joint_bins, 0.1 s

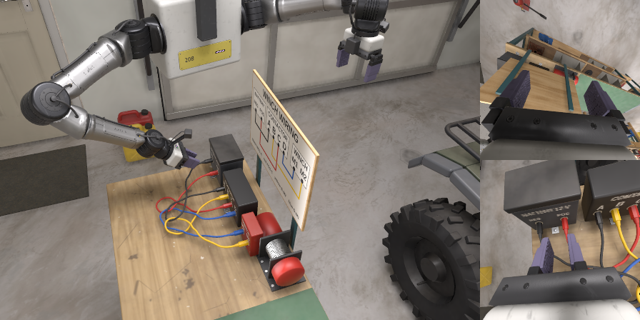R joints 89 60 -144 132 -18 -7 -110, 302 -174 126, 15 75 -64, 98 -20 -1, 27. L joints 112 37 -92 82 -74 101 -41, 578 225 507, 3 -2 -100, 100 5 3, 94. Torso joints 480. Base. Camera 1232 -548 1026, -63 39 -67, 51 86 1

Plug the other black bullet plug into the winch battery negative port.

141 129 123 122 131 141 131 73 128 128 128 128 128 128 128 255 128 128 128 128
